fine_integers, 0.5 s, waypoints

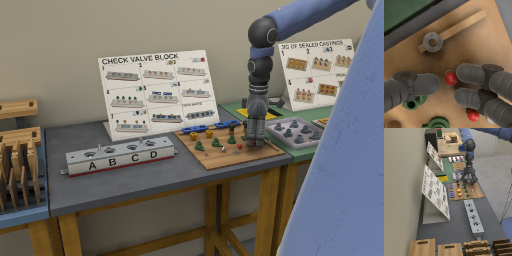R 535 -315 18, 0 -1 -100, -57 82 0, 16, tips 0 -21 159, 15 18 160, -15 18 160. Camera -52 579 520, 65 -65 -39, -71 -70 0
53479,-31549,1824,9322,-29936,91,1631,0,-2054,15885,1517,1836,16020,-1517,1819,16018

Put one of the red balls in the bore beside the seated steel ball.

53362,-31562,960,9209,-30033,134,1090,0,-1549,15876,1517,1404,16008,-1517,1401,15996
